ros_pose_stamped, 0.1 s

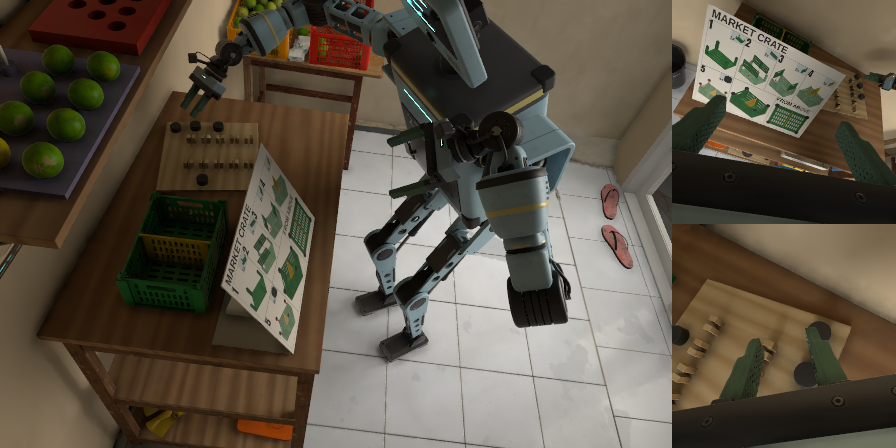R 610 -511 101, 71 23 -66, 27 -96 -5, 43. L 365 209 444, 66 -45 -61, -42 -88 20, 110. Base. Camera 847 789 1145, -34 -54 -77, -90 43 10
right_pose: {position: {x: 0.6098, y: -0.5111, z: 0.1010}, orientation: {x: -0.903, y: -0.116, z: -0.406, w: 0.077}}
right_gripper: {position: 0.0429}
left_pose: {position: {x: 0.3655, y: 0.2090, z: 0.4436}, orientation: {x: 0.883, y: -0.152, z: 0.403, w: 0.185}}
left_gripper: {position: 0.1100}
base: {forward: 0.0000, left: 0.0000, turn_left: 0.000}

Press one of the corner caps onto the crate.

right_pose: {position: {x: 0.5938, y: -0.5240, z: 0.0875}, orientation: {x: -0.881, y: -0.178, z: -0.427, w: 0.098}}
left_pose: {position: {x: 0.3655, y: 0.2089, z: 0.4436}, orientation: {x: 0.883, y: -0.152, z: 0.403, w: 0.185}}
